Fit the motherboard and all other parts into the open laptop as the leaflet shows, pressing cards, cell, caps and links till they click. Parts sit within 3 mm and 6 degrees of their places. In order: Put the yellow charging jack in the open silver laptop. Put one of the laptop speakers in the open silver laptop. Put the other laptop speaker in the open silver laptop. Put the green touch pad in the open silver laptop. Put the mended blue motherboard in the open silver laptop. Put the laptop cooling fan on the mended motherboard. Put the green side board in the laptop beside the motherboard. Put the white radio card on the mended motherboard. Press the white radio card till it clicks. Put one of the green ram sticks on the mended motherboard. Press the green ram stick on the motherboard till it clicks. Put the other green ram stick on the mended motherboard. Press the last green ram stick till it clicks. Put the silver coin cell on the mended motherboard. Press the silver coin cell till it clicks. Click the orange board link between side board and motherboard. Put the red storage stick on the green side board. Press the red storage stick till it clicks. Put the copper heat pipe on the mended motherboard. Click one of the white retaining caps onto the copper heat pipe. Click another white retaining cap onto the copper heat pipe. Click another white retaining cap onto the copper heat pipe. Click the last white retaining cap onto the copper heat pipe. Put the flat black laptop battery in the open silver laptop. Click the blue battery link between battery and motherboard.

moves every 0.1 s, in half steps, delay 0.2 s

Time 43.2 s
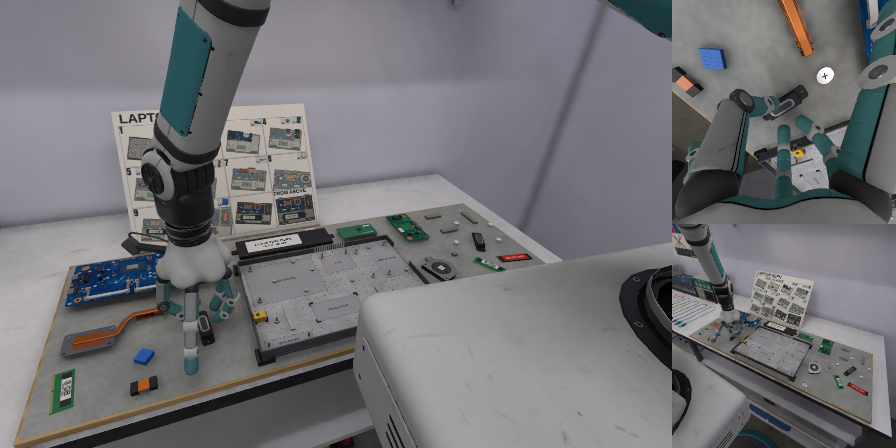C531 R454616361500600500589500546029t500477646i613464629m513519647r487518647l388463629e504470327

R502506498
hold
hold
hold
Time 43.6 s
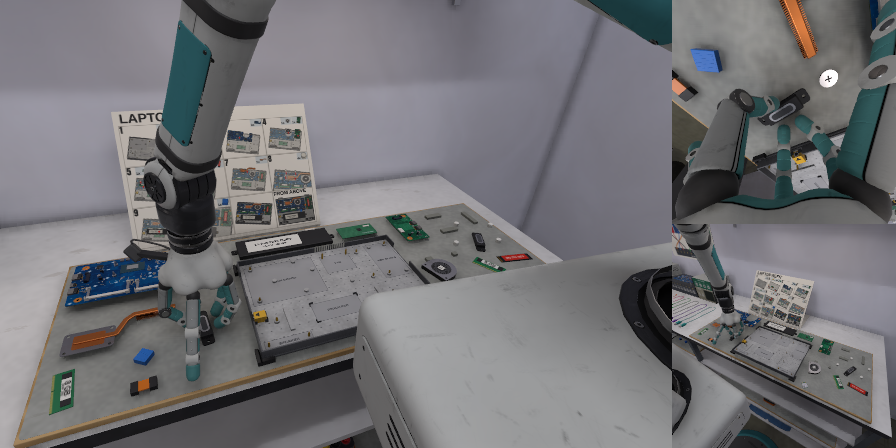C531 R454618361500600500589500546029t500477646i613464629m513519647r487518647l388463629e503472328

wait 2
Rt500503500m498497500r502497500
Rt500505500m497496500r503496500
Rm497496500r503496500
Rt500505500m497495500r504495500
Rt500505500m497495500r504495500
Rt500505500m497495500r504495500
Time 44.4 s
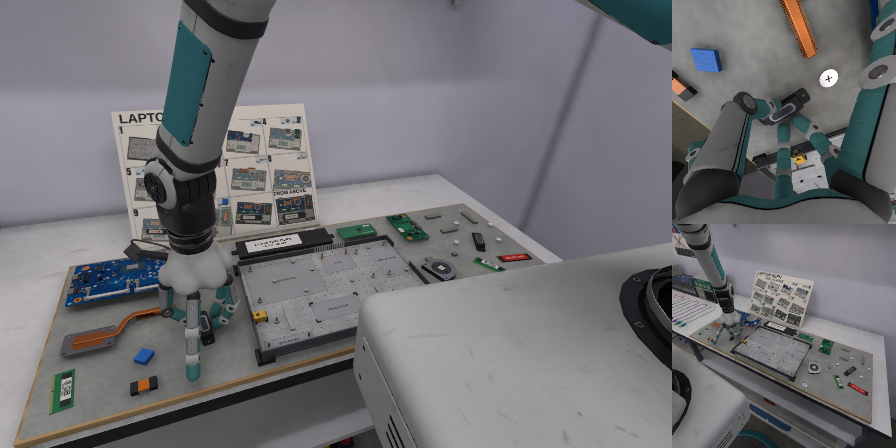C531 R454618361500600500589500546022t500481647i613464629m511516647r489515647l388463629e503472328

Rt500499500m496495499r501499499
Rt500503498i499500501m498497498r502496497
Rt500506496i496501504m497496496r504494496l503501503
Ri494502505r503495497l505502504
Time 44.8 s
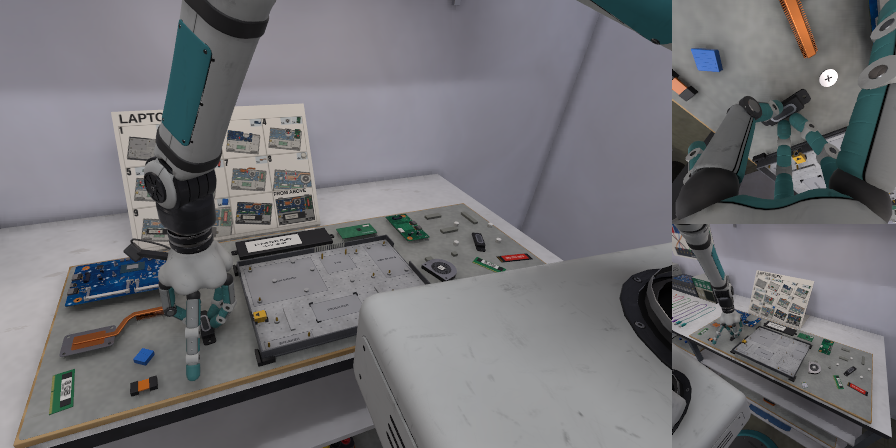C531 R454618361500600500589500546014t500484647i613464629m508512648r492512648l388463629e503472328

Rt500506497i494502505m497496497r503495497l506502505
Rt500505498i494502505r503495497l506502505
Rt500506498i494502505m497495498r504495497l506502505
Ri494502505l506502504
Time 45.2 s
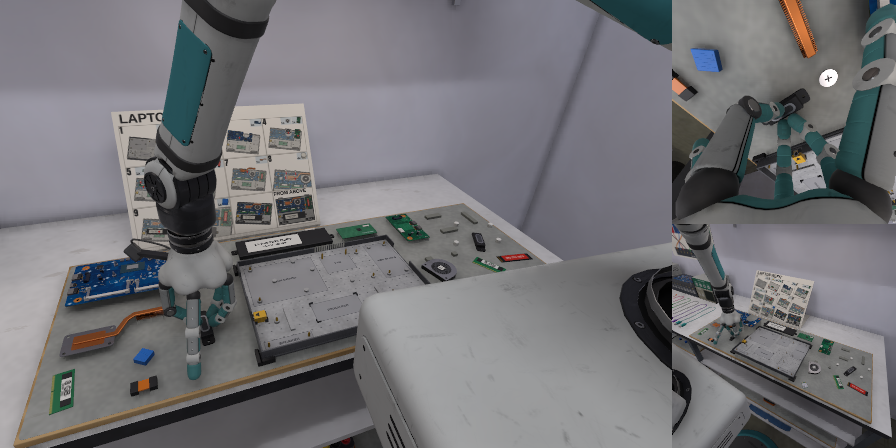C531 R454618361500600500589500546010t500487645i607465634m507511646r493510646l393465633e503472328

Ri494502504m497495497l506502504
R502496498t500505497i494502504l506502504
R502492498i495502503l507502504
R502486500i494502503l507502504
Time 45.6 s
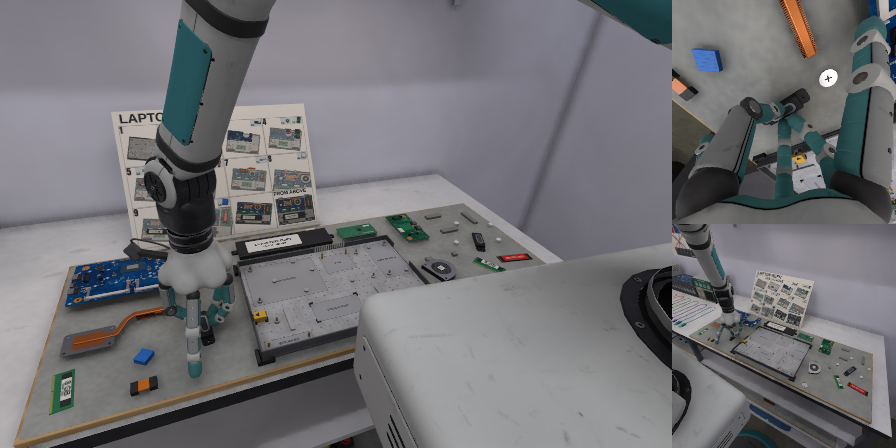C531 R454618361500600500589500546009t500487646i600468639m507511646r493510646l400467638e503472328

R502480500i495501503r503495497l507502504
R502476498i495501503l505502503
R502476498i495501502l505502503
R502476498i497501501
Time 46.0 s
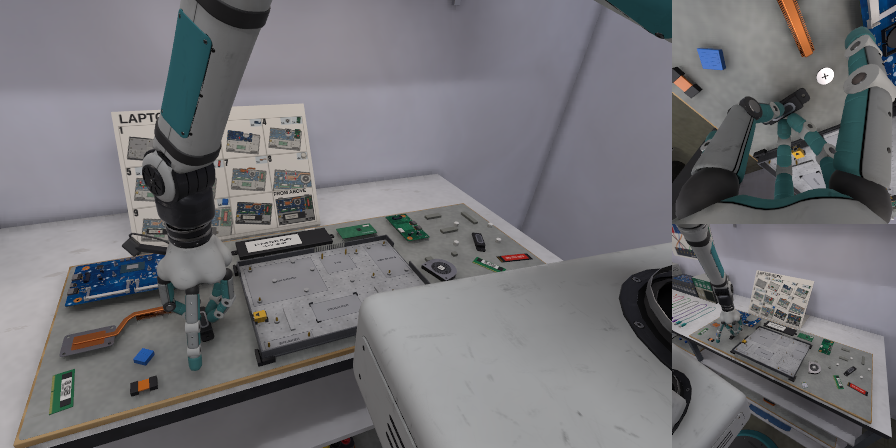C531 R454615361500600500589500546009t500487646i594469643m507510646r493510646l407470643e503470327

R502482498
R502488498i499501501
hold
hold
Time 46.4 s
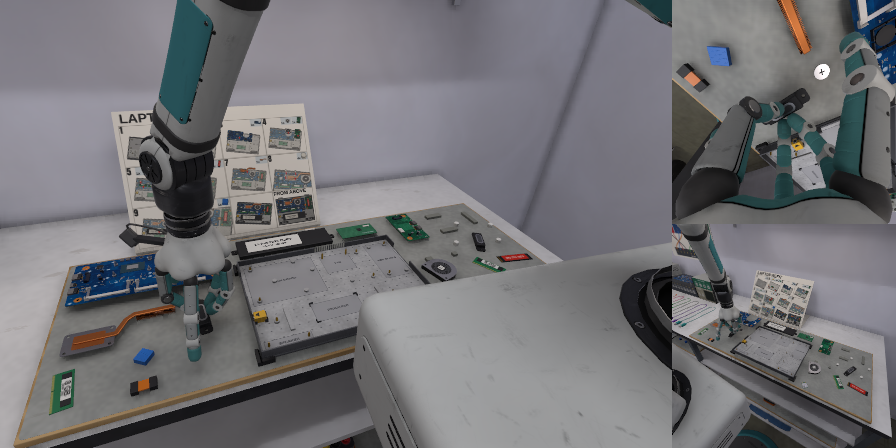C531 R454611361500600500589500546009t500487646i590470644m507510646r493510646l411471645e505467326

hold
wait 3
R511490498500486500500
R523482496500470500500
R536480492500452500500
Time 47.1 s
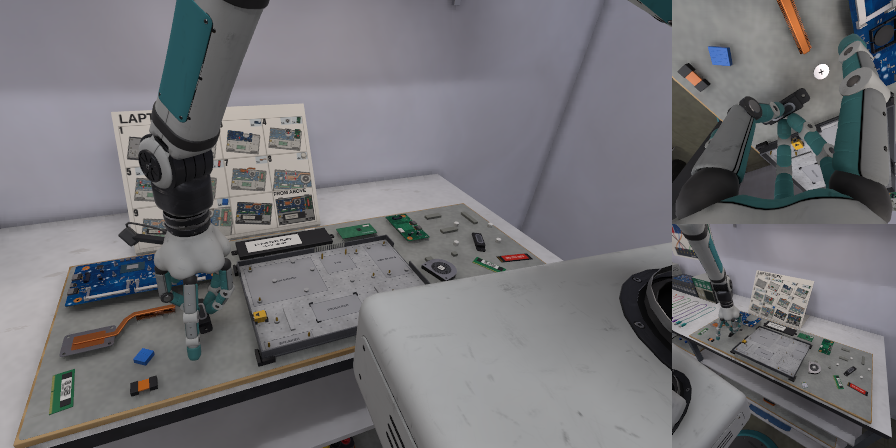C531 R454611361500600500588500547009t500487646i589471646m507510646r493510646l411471645e505467326

R547486488500436500500
R555490487500426500500
R559492488500422500500
R561494488500420500500
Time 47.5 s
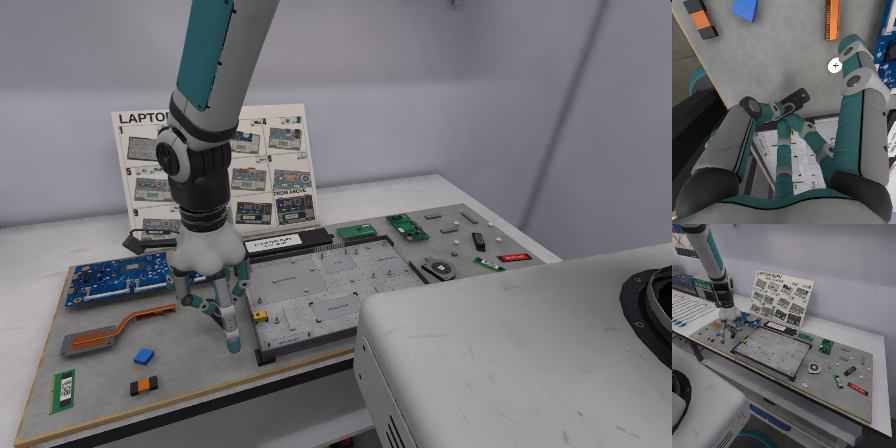C531 R462608359500600500564500577009t500487646i589471646m507510646r493510646l411471645e509462325

R561498488500420500500
R563500486500422498500
R564502484500424498500
R561506486500432500500
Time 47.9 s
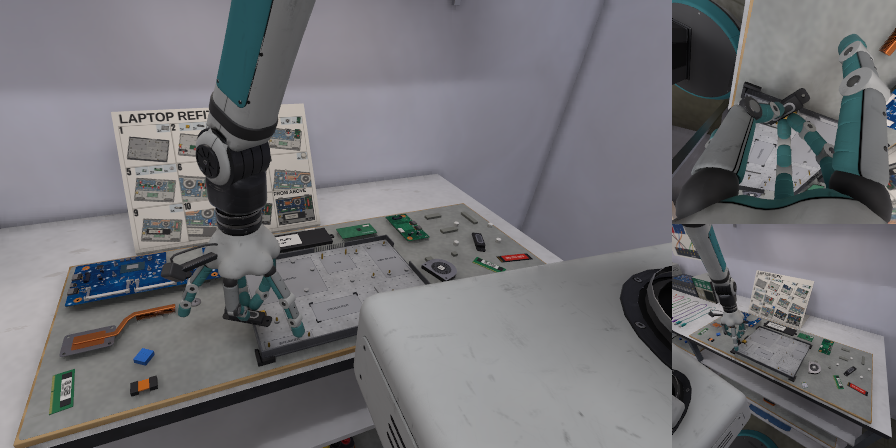C531 R474607357500600500510500599009t500487646i589471646m507510646r493510646l411471645e514457325

R557510487500446500500
R544510491500466500500
R529510495500484500500
R515510496
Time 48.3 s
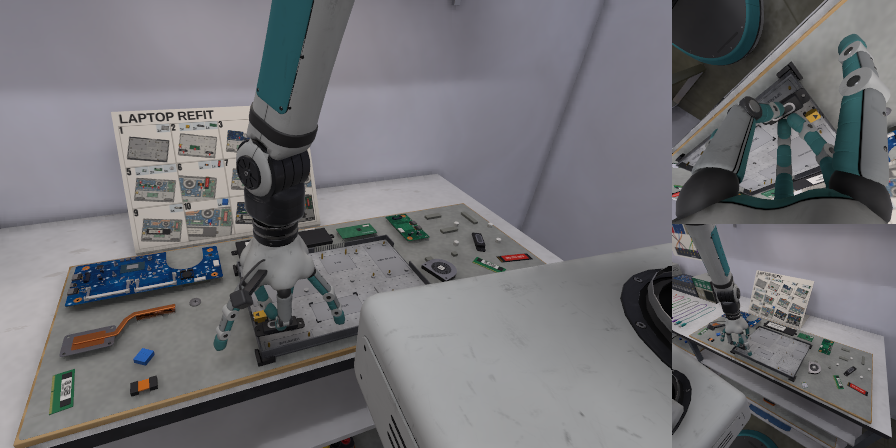C531 R486609354500600500466500594009t500487646i589471646m507510646r493510646l411471645e518454326

R509508495
hold
hold
hold
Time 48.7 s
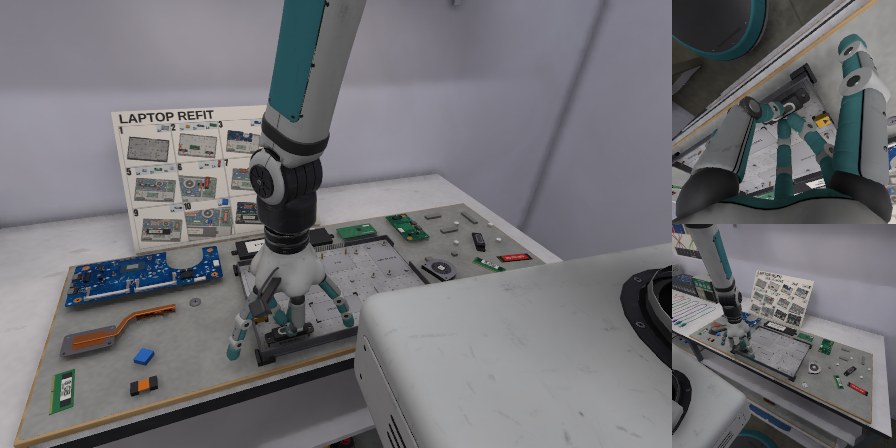C531 R489611353500600500462500592009t500487646i589471646m507510646r493510646l411471645e518454327

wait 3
R500502500
R500508500
R500510498
R500508498
R502506500
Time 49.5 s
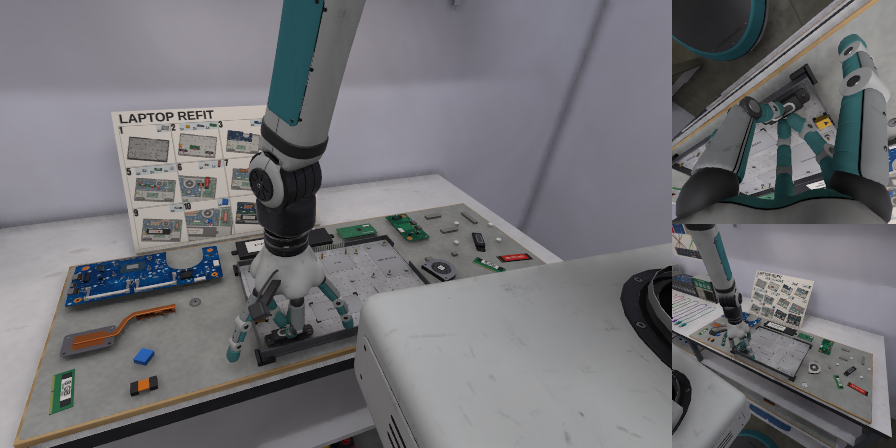C531 R489613353500600500462500593009t500487646i589471646m507510646r493510646l411471645e518455328

R502506500
R502506498
R502504498
R502500498500498502500
